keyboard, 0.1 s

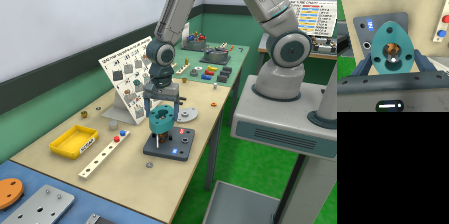R -25 430 679, 0 100 0, -97 0 26, 89. Base. Camera 550, 0 52 85, 100 0 0

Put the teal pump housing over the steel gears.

> f2 x10
